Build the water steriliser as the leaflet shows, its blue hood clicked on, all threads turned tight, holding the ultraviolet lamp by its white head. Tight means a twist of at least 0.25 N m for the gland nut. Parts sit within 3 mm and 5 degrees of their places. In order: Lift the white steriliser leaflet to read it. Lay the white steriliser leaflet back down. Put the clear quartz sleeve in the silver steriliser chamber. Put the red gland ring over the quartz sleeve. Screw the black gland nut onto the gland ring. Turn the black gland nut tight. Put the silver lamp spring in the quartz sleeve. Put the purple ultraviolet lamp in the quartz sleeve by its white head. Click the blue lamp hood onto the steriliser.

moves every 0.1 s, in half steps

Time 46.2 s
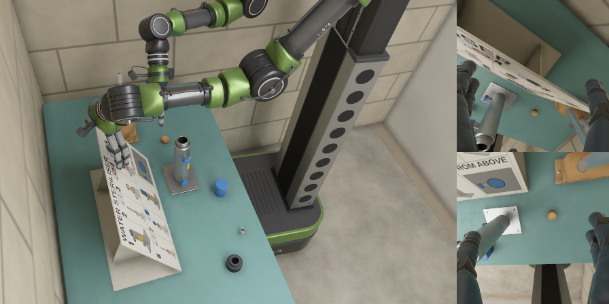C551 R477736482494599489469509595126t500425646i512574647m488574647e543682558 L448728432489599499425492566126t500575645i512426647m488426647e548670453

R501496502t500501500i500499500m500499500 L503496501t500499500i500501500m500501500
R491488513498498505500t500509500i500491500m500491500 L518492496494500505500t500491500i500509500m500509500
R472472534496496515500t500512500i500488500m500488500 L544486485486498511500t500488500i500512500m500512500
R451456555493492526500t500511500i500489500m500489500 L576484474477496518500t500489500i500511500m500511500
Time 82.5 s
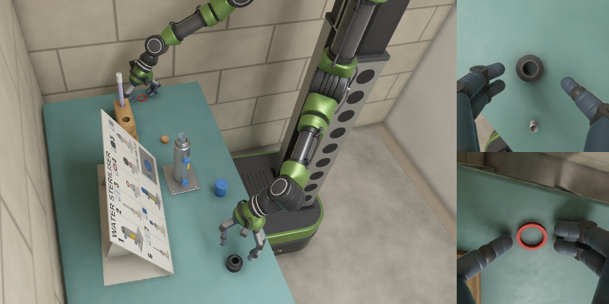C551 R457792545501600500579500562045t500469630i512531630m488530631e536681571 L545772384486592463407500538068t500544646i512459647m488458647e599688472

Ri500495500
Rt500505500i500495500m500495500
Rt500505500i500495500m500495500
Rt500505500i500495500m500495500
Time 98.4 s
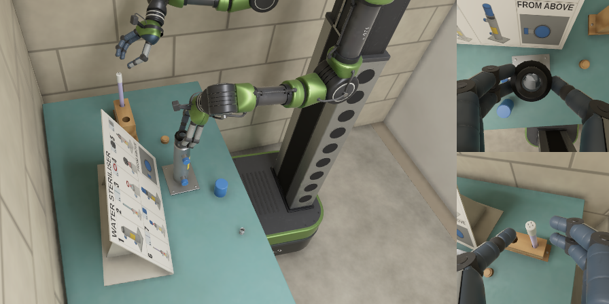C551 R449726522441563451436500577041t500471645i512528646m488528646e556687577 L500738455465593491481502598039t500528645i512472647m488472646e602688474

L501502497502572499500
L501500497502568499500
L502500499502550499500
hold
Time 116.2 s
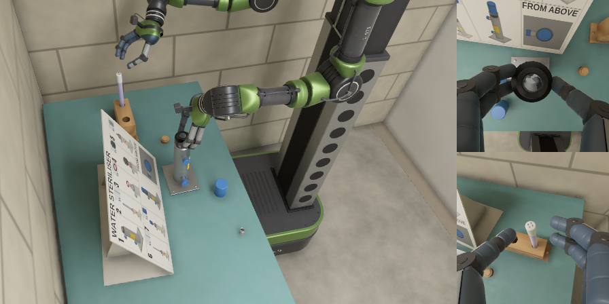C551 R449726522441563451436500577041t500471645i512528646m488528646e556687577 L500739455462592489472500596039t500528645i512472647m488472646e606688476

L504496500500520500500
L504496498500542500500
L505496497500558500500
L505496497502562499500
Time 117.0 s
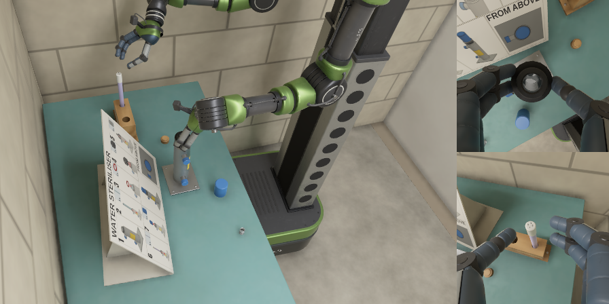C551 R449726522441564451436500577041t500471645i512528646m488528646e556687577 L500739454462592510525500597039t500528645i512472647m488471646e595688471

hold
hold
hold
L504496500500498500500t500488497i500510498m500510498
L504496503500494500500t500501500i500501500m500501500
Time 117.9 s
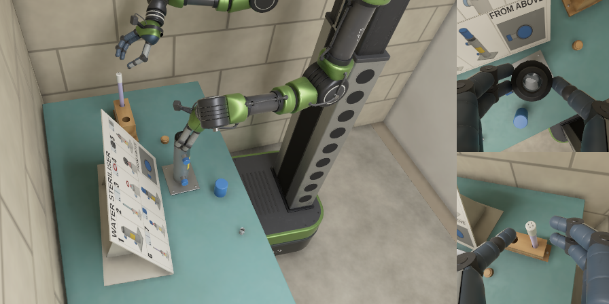C551 R449726522441564451436500577041t500471645i512528646m488528646e556687577 L500739454462592506516501599046t500531645i512469647m488468647e597688472

L502496508500402500500t500508500
L500496509501394502500t500505501
L499496507499392503500
L498496505499392503500
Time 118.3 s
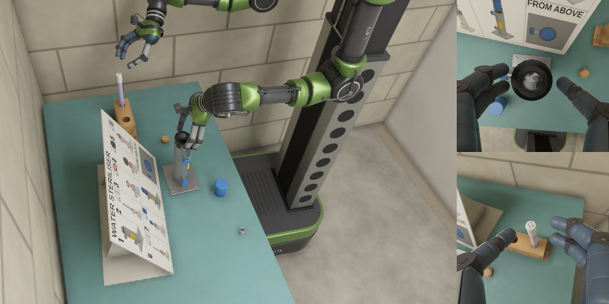C551 R449726522441563451436500577041t500471645i512528646m488528646e556687577 L500739455466593483458501591058t500538645i512463647m488464647e608688476

L497496504499392503500
L495496504499394503500
L494494505500396504500
L494494505498400505500
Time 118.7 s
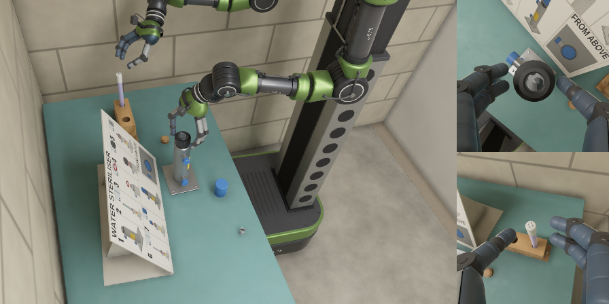C551 R449726522441563451436500577041t500471645i512528646m488528646e556687577 L500739455483592466413502549058t500538646i512463647m488463647e611688474

L494494505498426505500
L496496502499458503500
hold
hold
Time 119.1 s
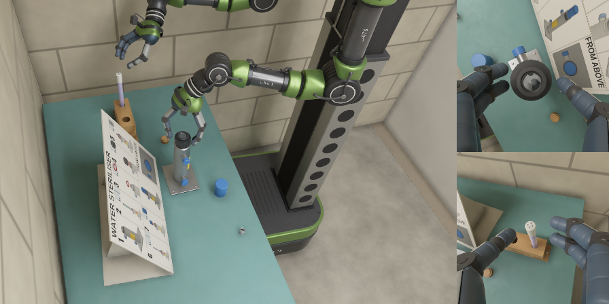C551 R449726522441564451436500577041t500471645i512528646m488528646e556687577 L499739455493592461402501518058t500538646i512463647m488463647e607688473

hold
L503496501
hold
Lt500495500i500505500m500505500
hold
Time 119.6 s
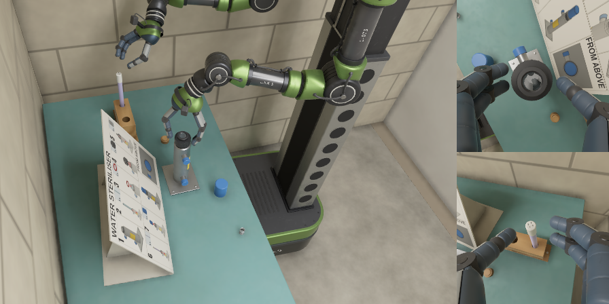C551 R449726522441563451436500577041t500471645i512528646m488528646e556687577 L499739455494592461402501517058t500538646i512463647m488464647e607688473

Lt500495500i500505500m500505500
Lt500495500i500506500m500505500
Lt500495500i500506500m500505500
Lt500494500i500506500m500505500
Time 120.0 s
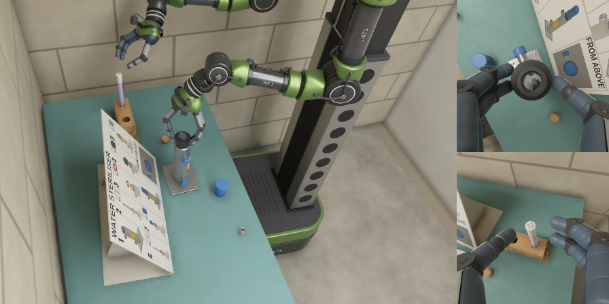C551 R449726522441563451436500577041t500471645i512528646m488528646e556687577 L499739455494592461402501518044t500531646i512470647m488470647e607688473

Lt500494500i500501500m500501500
Lt500492498i500506498m500505499
Lt500484495i500514496m500512497
Lt500476490i500521493m500519494
L504496500499508503500t500477491
L506496499499526503500t500477491i500521494m500520494
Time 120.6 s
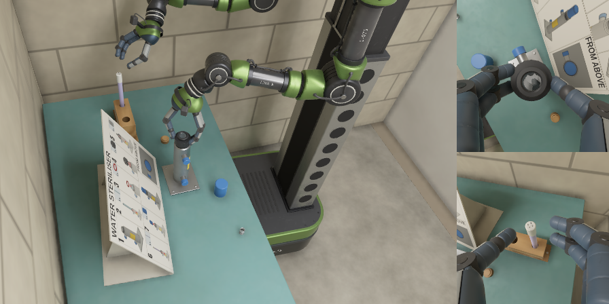C551 R449726522441564451436500577041t500471645i512528646m488528646e556687577 L499739455493592461402500520039t500528645i512471646m488472646e607688473

L508496498501546502500m500519495
L508494498500558500500
L505494497501562502500
L505496497499564503500
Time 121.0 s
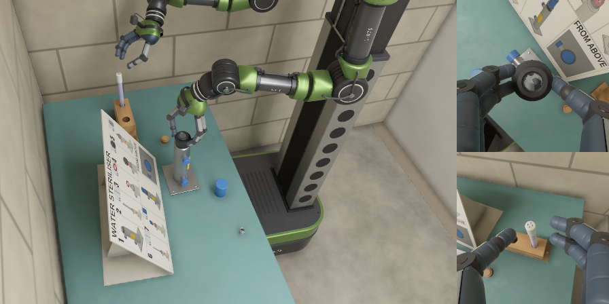C551 R449726522441563451436500577041t500471645i512528646m488528646e556687577 L500739455483592465411500546039t500529645i512472646m488473646e612688474

L505494497499556503500
L504494498499538503500
L502494499500520500500
hold
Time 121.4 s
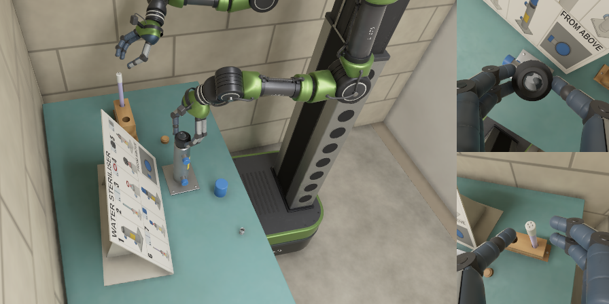C551 R449726522441563451436500577041t500471645i512528646m488528646e556687577 L500739455474592470425500566039t500529645i512472646m488473646e613687476

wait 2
Lt500485496i500512497m500510498
Lt500497500i500502500m500502500
Lt500501500i500499500m500499500
L502494499t500502500i500498500m500498500
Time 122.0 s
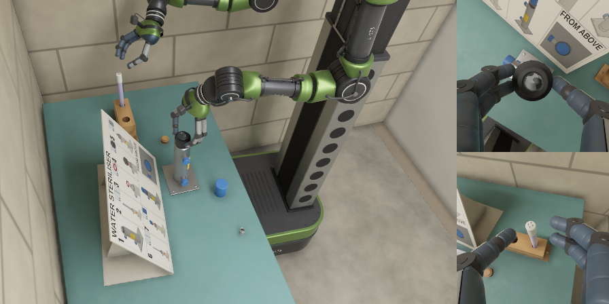C551 R449726522441563451436500577041t500471645i512528646m488528646e556687577 L500739455474592471425500566043t500531646i512470647m488471646e613687476

Lt500503500i500497500m500497500
L503496501t500506500i500494500m500494500
Lt500509500i500491500m500490500
Lt500507500i500493500m500492500
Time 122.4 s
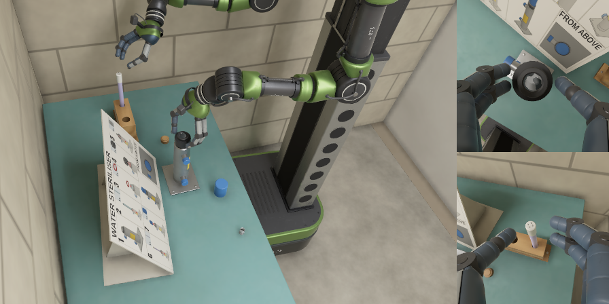C551 R449726522441563451436500577041t500471645i512528646m488528646e556687577 L500738455474592471426500567057t500538646i512464647m488464646e613687476

hold
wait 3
L503490501
L503476501
L505460497
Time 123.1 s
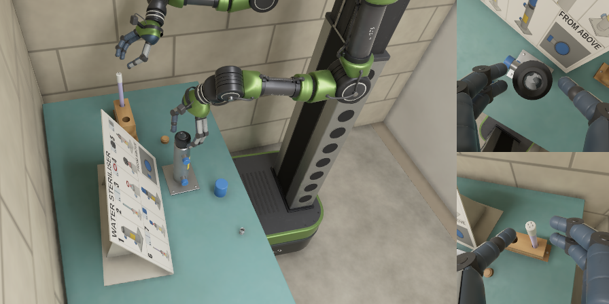C551 R449726522441563451436500577041t500471645i512528646m488528646e556687577 L500738455474592471426500567062t500540646i512461647m488461646e613687476

L514442487496502502500
L528440466494504501500
L548458439493506499500
L565488415492506497500
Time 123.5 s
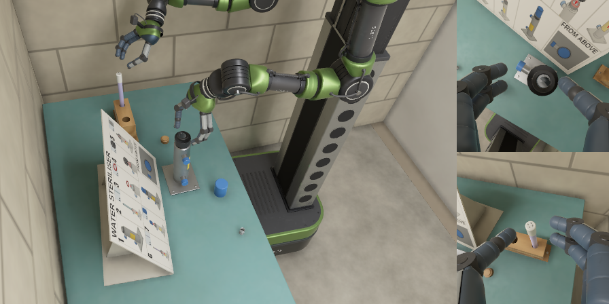C551 R449726522441563451436500577041t500471645i512528646m488528646e556687577 L504729450473591469427501569062t500540646i512461647m488461646e615687477

L573516402494506496500
L576534401494506496500
L576548405496506495500
L578558413498506496500
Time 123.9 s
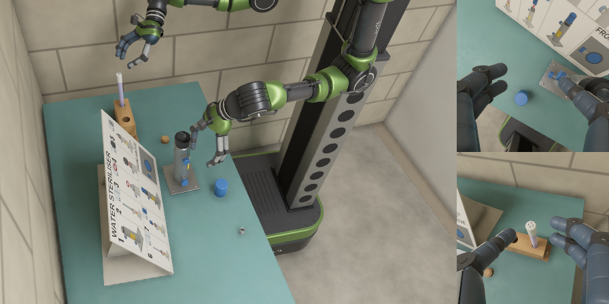C551 R449726522441563451436500577041t500471645i512528646m488528646e556687577 L516733433473591468430505571062t500540646i512461647m488461646e617686484

L579566419502506495500
L582570427504504494500
L585574432504504494500
L586576440505504493500
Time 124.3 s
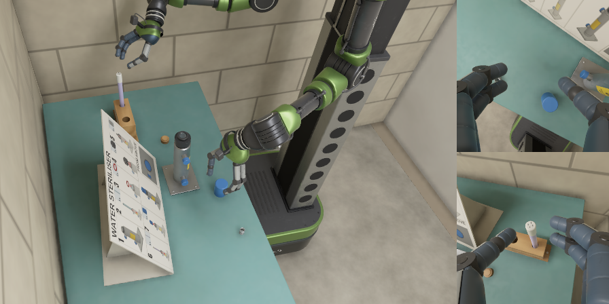C551 R449726522441563451436500577041t500471645i512528646m488528646e556687577 L530746420474592470433505574062t500540646i512461647m488461646e613686489

L590580447508504494500
L588580457510504493500
L584582463512504492500
L573578471512504492500
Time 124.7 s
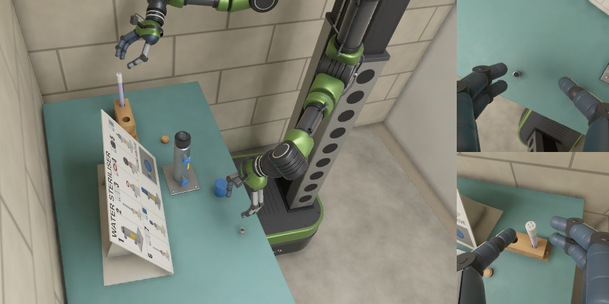C551 R449726522441563451436500577041t500471645i512528646m488528646e556687577 L545760412476594476435503576062t500540646i512461647m488461646e606687487

L554572478513502494500
L533558486511502495500
L517534494
L508512498503500496500
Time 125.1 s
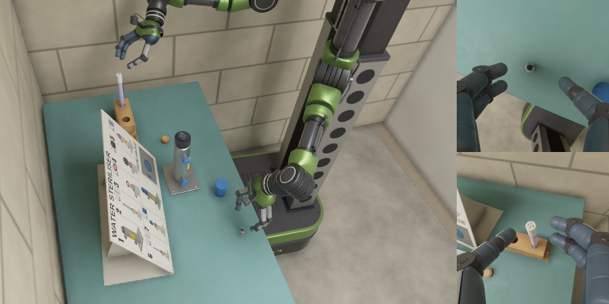C551 R449726522441564451436500577041t500471645i512528646m488528646e556687577 L552771409479596483436500577062t500540646i512461647m488461646e602688482

hold
hold
hold
hold
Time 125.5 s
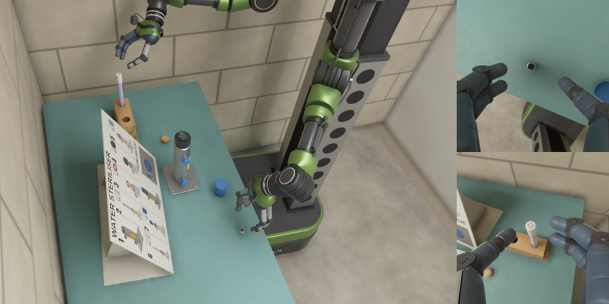C551 R449726522441563451436500577041t500471645i512528646m488528646e556687577 L552771409480596483436500577062t500540646i512461647m488461646e602688481

L496526497502500499500t500493500i500507500m500507500
L495554494t500488500i500512500m500512500
L493566495t500488500i500512500m500512500
L495560494t500488500i500512500m500512500
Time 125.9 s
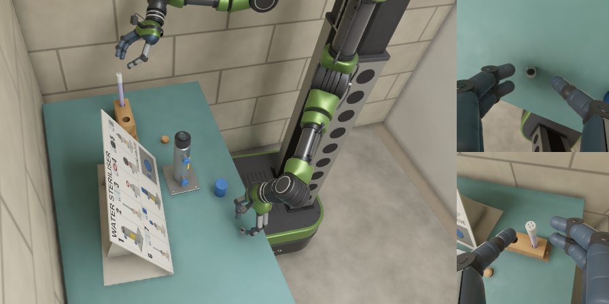C551 R449726522441564451436500577041t500471645i512528646m488528646e556687577 L551780408480597484436500577040t500529646i512472647m488472646e601688477

L496546497t500496499i500503499m500502500
L497534499t500489497i500509498m500508499
L498520501t500498500i500502500m500501500
L500508500t500491498i500507499m500507499
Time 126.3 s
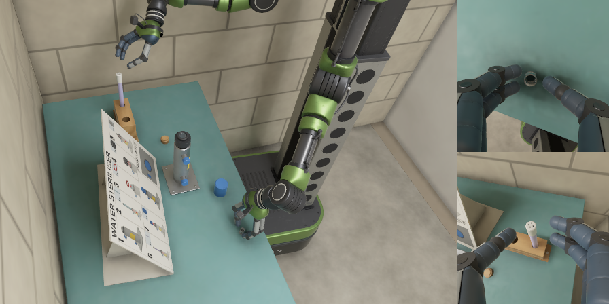C551 R449726522441564451436500577041t500471645i512528646m488528646e556687577 L551786408480597484436500577026t500521644i512479646m488477646e599688473

Lt500502502i500500501m500501501
Lt500496499i500504499m500505499
Lt500504502i500498501m500499501
Lt500498501i500503501m500503501
Lt500497501i500503501m500503501
Lt500495500i500505500m500505500
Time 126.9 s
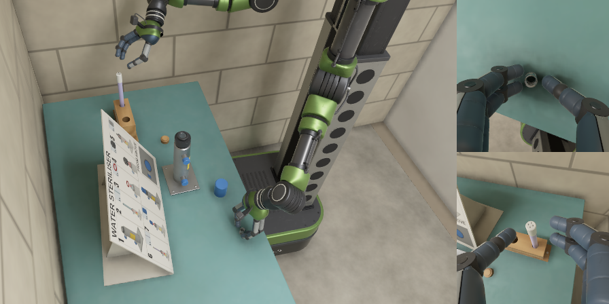C551 R449726522441564451436500577041t500471645i512528646m488528646e556687577 L551786407480597484436500577020t500519646i512482647m488481647e599688473

Lt500495500i500506500m500506500
Lt500495500i500506500m500506500
Lt500495500i500505500m500506500
Lt500495500i500506500m500506500
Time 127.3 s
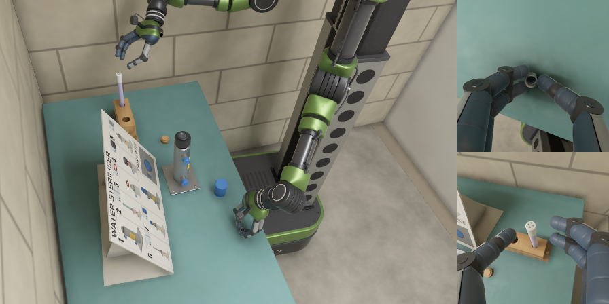C551 R449726522441563451436500577041t500471645i512528646m488528646e556687577 L551786407480597484436500577009t500513646i512488647m488487647e599688473

Lt500499499i500501499m500502499
Lt500496498i500503498m500504498
Lt500493496i500505497m500506497
L501494502i500505498
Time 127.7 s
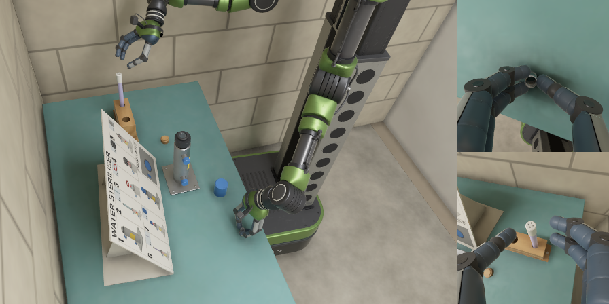C551 R449726522441563451436500577041t500471645i512528646m488528646e556687577 L551786407480597484436500577006t500512645i512489646m488489647e599688473

L501482502m500505498
L499464503t500495498
L489438510494502505500
L474416519487504511500
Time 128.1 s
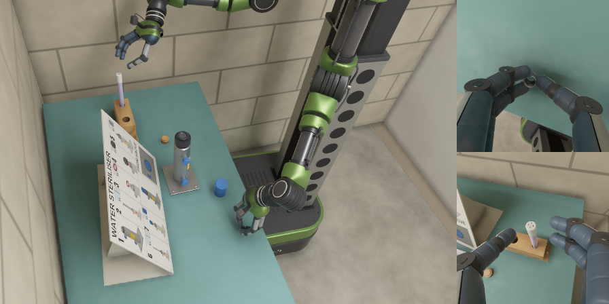C551 R449726522441564451436500577041t500471645i512528646m488528646e556687577 L550781408480596483436500577005t500512645i512489646m488489647e600688476

L454402538484506512500
L439398548484506512500
L428398557486506509500
L422400560488506508500
